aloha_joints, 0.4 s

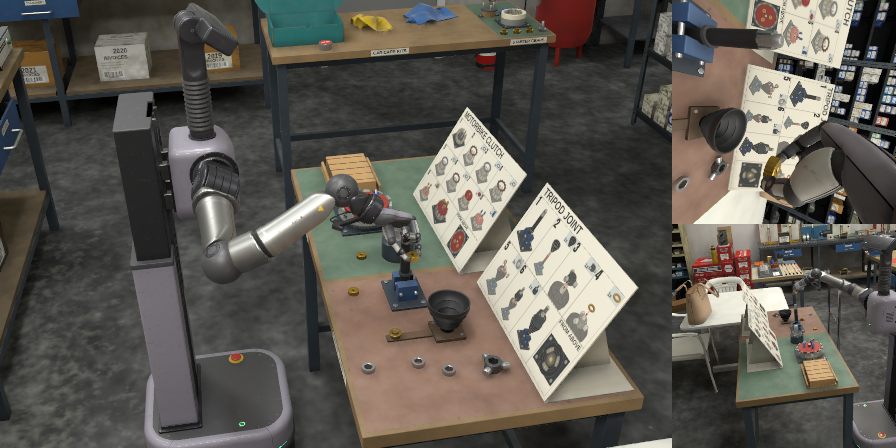R joints 151 99 57 105 -114 -68 -34, 467 -497 216, 30 -63 -71, 91 42 0, 11, tips 12 23 104, 13 54 105, 5 38 53, -8 36 47. Torso joints 666. Base. Camera 97 -1825 1123, 13 85 -52, 99 -17 -2
[2.638, 1.735, 0.994, 1.828, -1.988, -1.187, -0.601, 0.14, 0.012, 0.023, 0.104, 0.013, 0.054, 0.105, 0.005, 0.038, 0.053, -0.008, 0.036, 0.047, 0.666, 0.000, 0.000, 0.000]

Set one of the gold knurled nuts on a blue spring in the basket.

[2.625, 1.684, 0.972, 2.084, -1.910, -1.172, -0.485, 0.00, 0.013, 0.036, 0.101, 0.014, 0.042, 0.101, 0.005, 0.038, 0.053, -0.008, 0.036, 0.048, 0.666, 0.000, 0.000, 0.000]
